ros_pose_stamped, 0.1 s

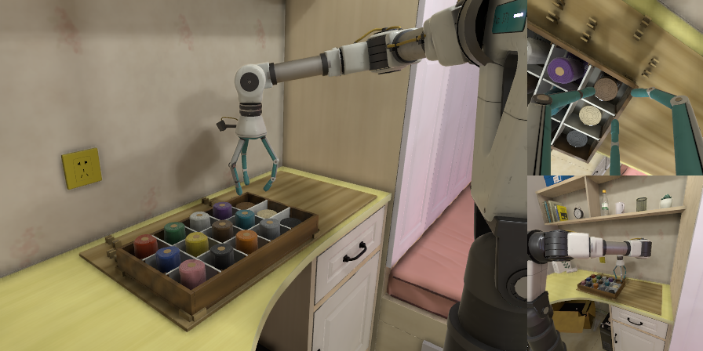R 509 -441 103, 0 0 -100, -40 -92 0, 71, tips 0 -47 199, 34 20 199, -34 20 199. Base. Camera 199 515 494, 26 -91 -34, -96 -28 0
pose: {position: {x: 0.5086, y: -0.4412, z: 0.1033}, orientation: {x: 0.979, y: -0.206, z: 0.001, w: 0.001}}
gripper: {position: 0.0714}
thumb: {thumb_x: 0.0000, thumb_y: -0.0471, thumb_z: 0.1994}
index: {index_x: 0.0343, index_y: 0.0196, index_z: 0.1993}
middle: {middle_x: -0.0345, middle_y: 0.0197, middle_z: 0.1995}
base: {forward: 0.0000, left: 0.0000, turn_left: 0.000}

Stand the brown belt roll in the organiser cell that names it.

pose: {position: {x: 0.5087, y: -0.4410, z: 0.1033}, orientation: {x: 0.979, y: -0.206, z: 0.001, w: 0.001}}
gripper: {position: 0.0706}
thumb: {thumb_x: 0.0000, thumb_y: -0.0439, thumb_z: 0.1994}
index: {index_x: 0.0359, index_y: 0.0207, index_z: 0.1993}
middle: {middle_x: -0.0361, middle_y: 0.0209, middle_z: 0.1995}
base: {forward: -0.0001, left: 0.0000, turn_left: 0.000}
